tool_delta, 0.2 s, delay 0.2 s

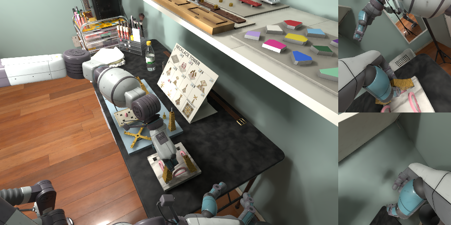R 166 544 234, 51 30 81, 85 0 -53, 45, tips 21 26 153, 30 91 154, 6 91 154. L -13 700 423, 18 98 -3, -50 12 86, 7, tips 22 -38 153, 24 -76 155, 9 -56 79. Base. Camera 1540, -1 70 72, 100 2 0

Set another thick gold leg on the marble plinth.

R500500500500500500499t500500500i500500500m500500500 L501502508504501497493t504478493i503522492m500500500 B500500500
